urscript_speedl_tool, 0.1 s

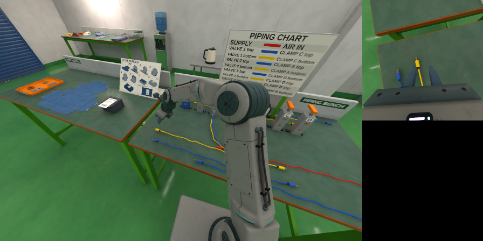R -125 513 552, -37 91 21, 49 0 87, 32. Base. Camera 607, 0 69 73, 100 0 0

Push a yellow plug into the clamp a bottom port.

speedl(in_tool([0.020, -0.046, 0.085, 0.17, 0.07, -0.28]), a=5)
rq_move(182)
set_base([0.000, 0.000, 0.00])
